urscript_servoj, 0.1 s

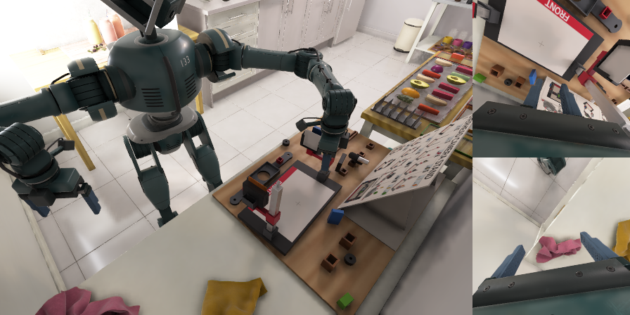R joints 120 82 -103 119 101 -102 67, 350 -371 1018, 1 -1 -100, 50 87 0, 110. L joints 90 46 -82 81 83 -97 66, 551 296 974, 8 7 -99, -52 86 2, 35. Torso joints 357. Base. Camera 854 -231 1544, -59 39 -71, 55 84 0
servoj([2.0919, 1.4331, -1.8061, 2.0794, 1.7634, -1.7796, 1.1767]) # right
rq_move(0) # right
servoj([1.5785, 0.7995, -1.4290, 1.4200, 1.4495, -1.6891, 1.1468]) # left
rq_move(173) # left
set_torso([0.357])
set_base([0.000, 0.000, 0.0000])

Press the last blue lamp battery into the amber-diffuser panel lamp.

servoj([2.0882, 1.4356, -1.8090, 2.0815, 1.7599, -1.7743, 1.1758]) # right
servoj([1.5268, 0.6557, -1.4597, 1.1961, 1.3646, -1.5916, 1.2032]) # left
set_torso([0.360])
set_base([0.000, 0.000, -0.0001])
